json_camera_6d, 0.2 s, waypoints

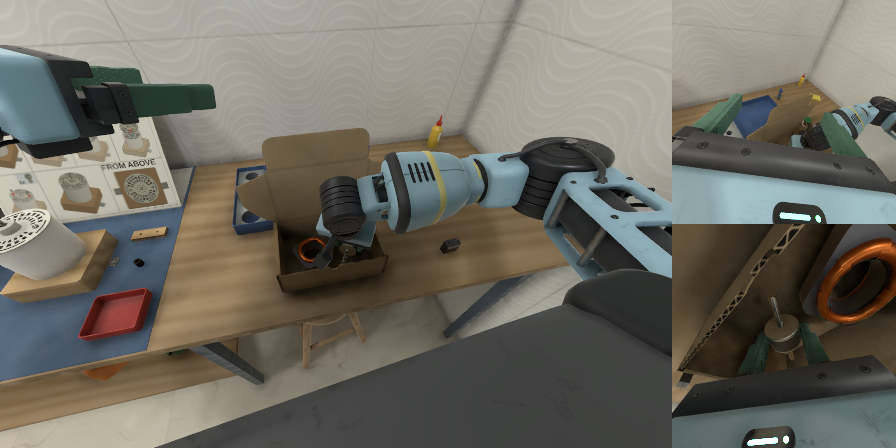R 32 48 578, 11 38 92, -95 -24 21, 44. L -179 -140 246, 48 -44 76, 87 35 -35, 110. Base. Camera 1325, 0 -65 -76
{"right": {"position": [0.032, 0.048, 0.578], "rotation": [-0.300, 0.894, -0.331, -0.948, -0.241, 0.208], "gripper": 0.044}, "left": {"position": [-0.179, -0.140, 0.246], "rotation": [0.110, -0.825, -0.554, 0.868, 0.351, -0.351], "gripper": 0.110}, "base": [0.000, 0.000, 0.000]}

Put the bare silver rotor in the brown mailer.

{"right": {"position": [0.032, 0.053, 0.584], "rotation": [-0.308, 0.889, -0.339, -0.945, -0.245, 0.217], "gripper": 0.055}, "left": {"position": [-0.179, -0.140, 0.246], "rotation": [0.110, -0.826, -0.553, 0.869, 0.350, -0.350], "gripper": 0.110}, "base": [0.000, 0.000, 0.000]}
